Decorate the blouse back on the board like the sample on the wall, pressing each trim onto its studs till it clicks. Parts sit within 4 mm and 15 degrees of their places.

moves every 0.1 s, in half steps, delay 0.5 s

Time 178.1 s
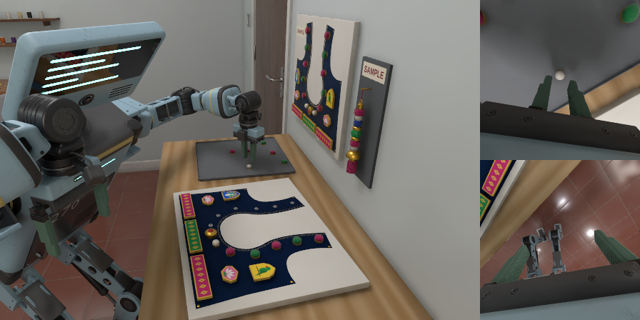C526 R426596374499600500463500407110e385567315 L506637537500600500575500434028e444593581

L499534502
L499538502
L499532502
L500520500
L500510500
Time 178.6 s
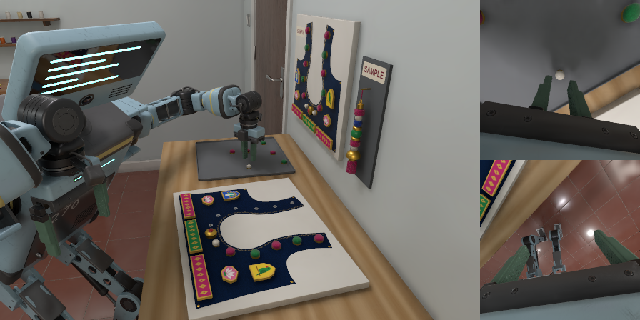C526 R426596374499600500463500407110e385567315 L506639537500600500575500434028e444593582

L500504500
hold
hold
L500500500500500500472
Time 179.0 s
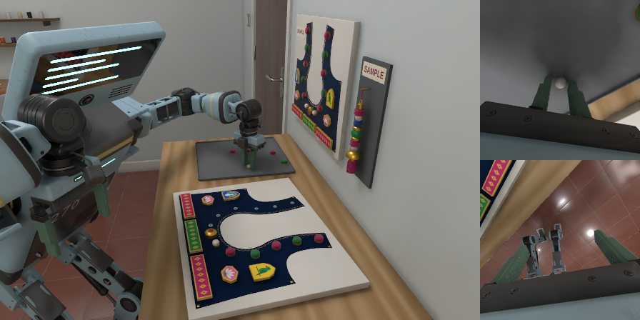C526 R426596374499600500463500407110e385567315 L506646537500600500575500434028e443594582

hold
hold
hold
L500492500
L500478500
